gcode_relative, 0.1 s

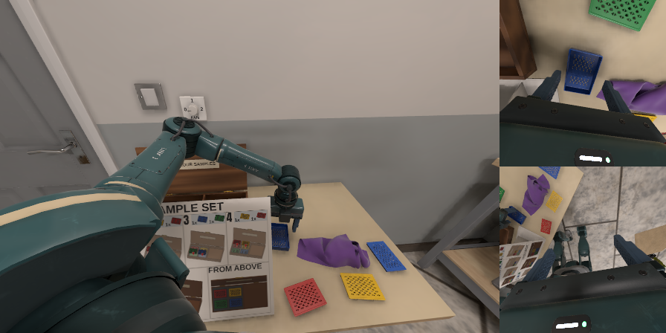R 365 -201 453, 0 0 -100, 0 -100 0, 110. L 450 212 59, 0 0 -100, 55 -84 0, 78. Base. Head 40 33. Camera 97 57 547, 64 54 -55, 64 -77 0

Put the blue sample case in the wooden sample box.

T2 G91 G1 X-0.7 Y0.2 Z-7.8
